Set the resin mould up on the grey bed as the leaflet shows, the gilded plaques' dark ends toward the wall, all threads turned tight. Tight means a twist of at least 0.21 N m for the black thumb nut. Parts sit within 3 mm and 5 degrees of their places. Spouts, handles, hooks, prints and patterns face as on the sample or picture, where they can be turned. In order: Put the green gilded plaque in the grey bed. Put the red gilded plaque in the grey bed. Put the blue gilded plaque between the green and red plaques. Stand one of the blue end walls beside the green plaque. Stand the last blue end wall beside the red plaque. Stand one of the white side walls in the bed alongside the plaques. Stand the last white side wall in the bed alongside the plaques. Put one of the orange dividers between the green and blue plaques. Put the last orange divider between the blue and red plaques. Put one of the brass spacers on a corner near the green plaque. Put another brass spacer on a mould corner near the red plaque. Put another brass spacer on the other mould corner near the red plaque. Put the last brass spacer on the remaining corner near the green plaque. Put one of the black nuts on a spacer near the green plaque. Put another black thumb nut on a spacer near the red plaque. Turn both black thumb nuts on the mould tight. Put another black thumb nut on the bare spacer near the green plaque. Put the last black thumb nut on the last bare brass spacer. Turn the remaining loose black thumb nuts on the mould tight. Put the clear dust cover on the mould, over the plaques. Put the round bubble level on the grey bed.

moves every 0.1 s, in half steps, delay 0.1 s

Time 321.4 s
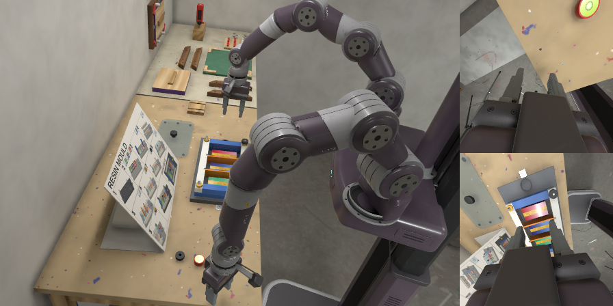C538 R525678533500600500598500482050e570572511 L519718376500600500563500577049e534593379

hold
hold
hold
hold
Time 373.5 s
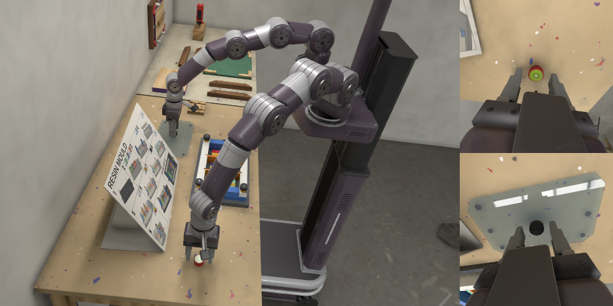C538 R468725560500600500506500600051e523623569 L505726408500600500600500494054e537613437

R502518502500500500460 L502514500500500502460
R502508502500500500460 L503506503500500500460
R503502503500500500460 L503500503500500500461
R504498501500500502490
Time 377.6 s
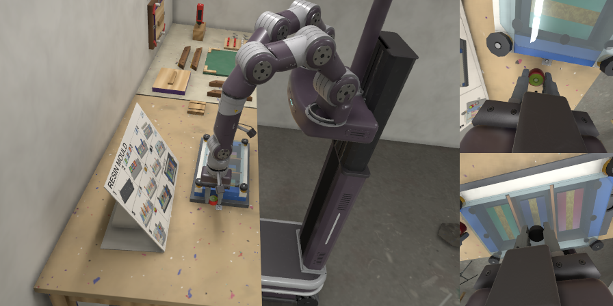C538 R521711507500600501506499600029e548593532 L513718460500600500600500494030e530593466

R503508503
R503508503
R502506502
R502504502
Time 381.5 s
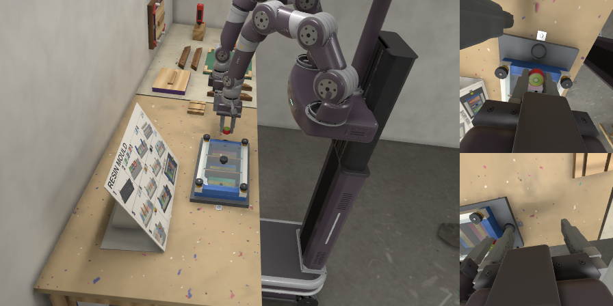C538 R512696582500600499506501600094e539574580 L524707547500600499600500494030e544584528

R496496528 L506568528
L502550509
L502528500
R502498498 L502510498
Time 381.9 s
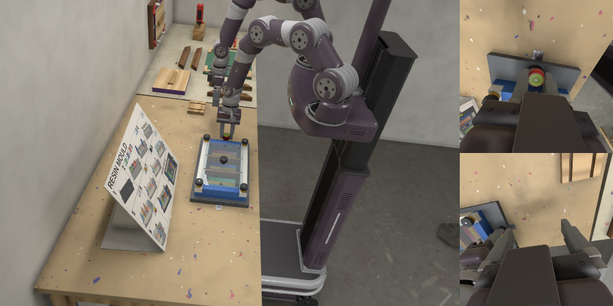C538 R511696588500600500506500600094e539574586 L524719553500600499600500494030e543597535

hold
hold
hold
hold
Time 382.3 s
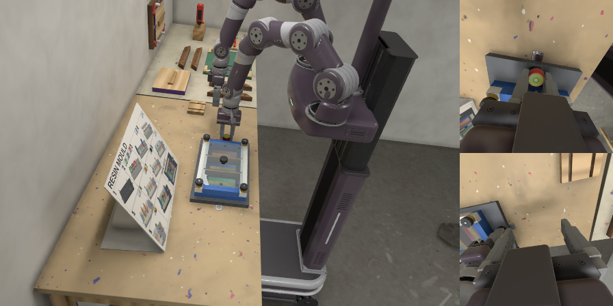C538 R511696588500600500506500600094e539574586 L524720553500600500600500494030e543598535

L501498496
R501498494 L501498494
hold
R501498496
hold
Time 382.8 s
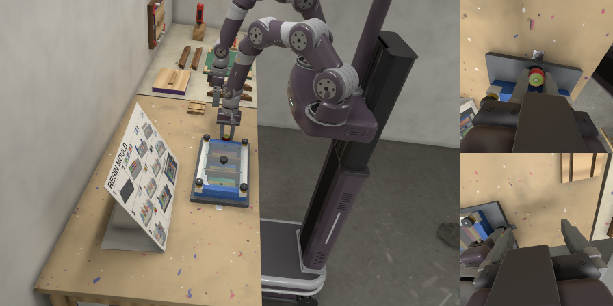C538 R511696587500600500506500600094e539574585 L524720552500600500600500494030e543598535

hold
L500500498
L499500494
L498502489
L500504490
L502506492
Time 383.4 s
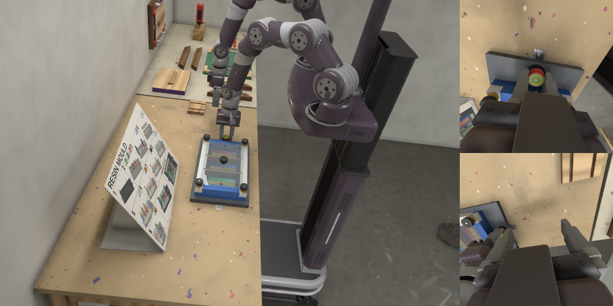C538 R511696587500600500506500600094e539574585 L524721552500600500600500494030e543598535

L501508496
L500508498
L502506498
L502506498
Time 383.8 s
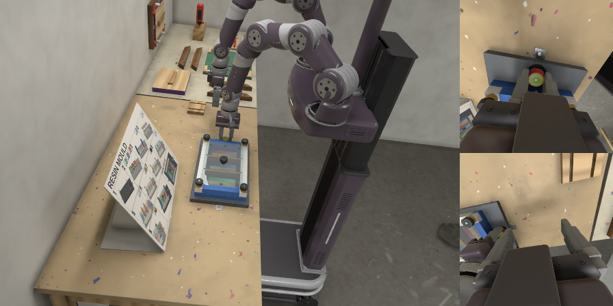C538 R511696587500600500506500600094e539574585 L524723551500600500600500494030e542600534

L502508498
hold
hold
hold
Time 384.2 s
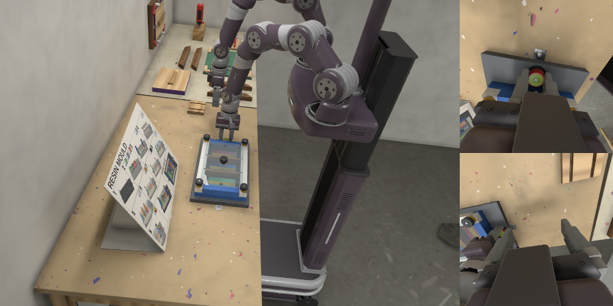C538 R511696587500600500506500600094e539574585 L524724551500600500600500494030e542601535

L500500498500500502514
hold
hold
L502500498
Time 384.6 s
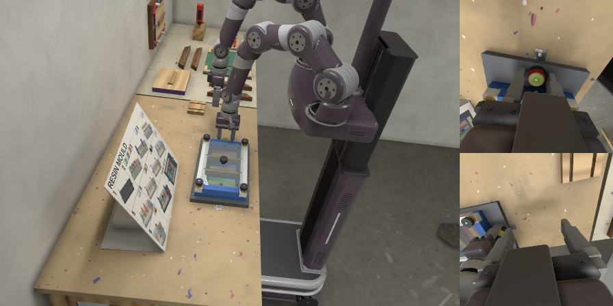C538 R511696587500600500506500600094e539574585 L524724551499600499600501494044e542602535

hold
L502490498
L502478498
L502456490
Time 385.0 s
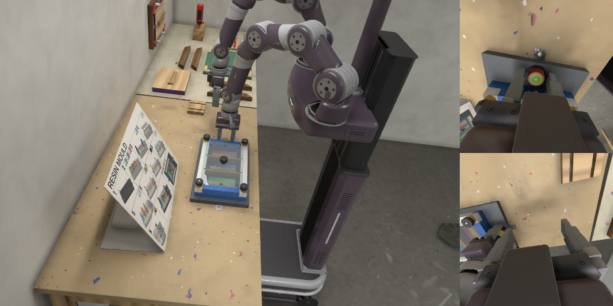C538 R511696587500600500506500600094e539574585 L524723551499600499600501494044e542601535

L501434478
L499416459
L497406436500500498540
L497408428500500498540
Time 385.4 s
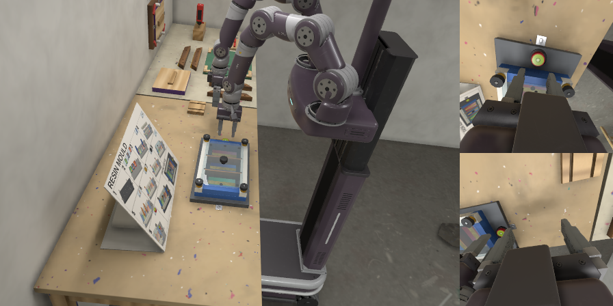C538 R511696588500600500506500600094e539574585 L523708545499600500600501494044e543588530

L498422432500500500540
L499442447498500500520
L499462465
L500480482
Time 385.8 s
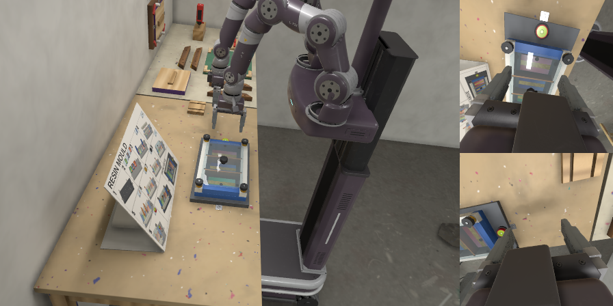C538 R511696587500600500506500600094e539574585 L523693532499600501600501494094e545572518

hold
hold
L502498498
hold
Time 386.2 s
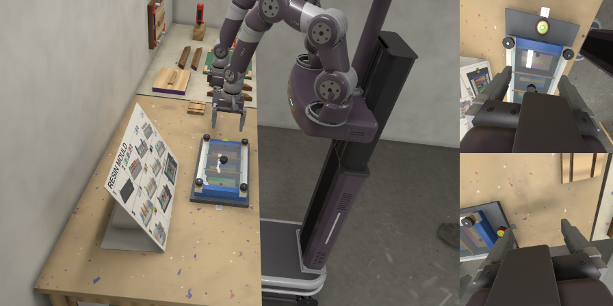C538 R510696587500600500506500600094e539574585 L523692531500600500600500494094e546570517

hold
hold
hold
hold
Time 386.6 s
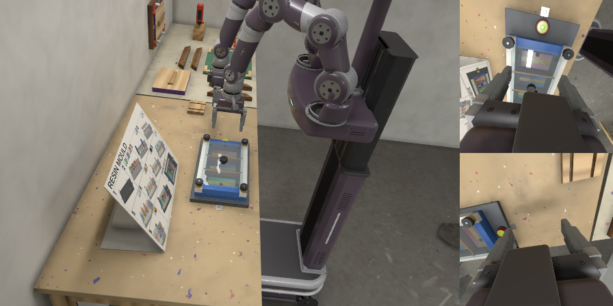C538 R511696587500600500506500600094e539574585 L523692531500600500600500494094e546570517

hold
hold
hold
hold
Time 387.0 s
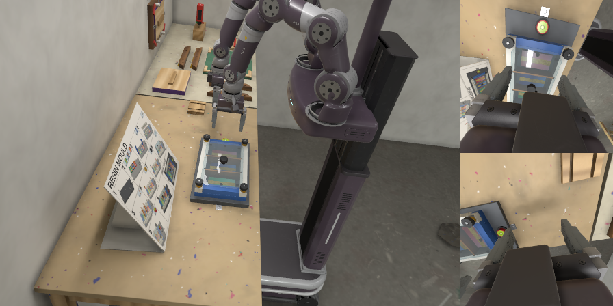C538 R511696587500600500506500600094e539574585 L523692531500600500600500494094e546570517

done
